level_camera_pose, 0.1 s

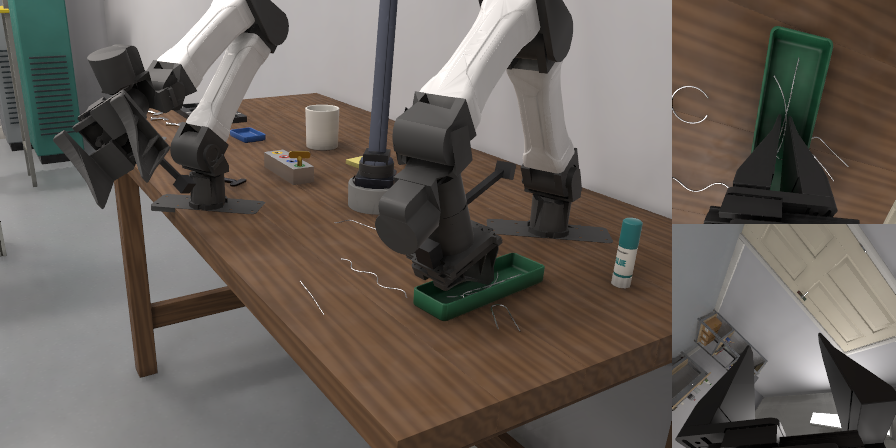R -286 290 853, 6 23 -97, 85 -52 -7, 75. L 209 390 804, 29 93 21, 59 0 -80, 8. Camera 1274, 0 37 93, 100 -1 0
R429572463506523403585448493075 L552597451529593521559500420008

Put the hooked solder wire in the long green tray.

L551594451525595516559498419012
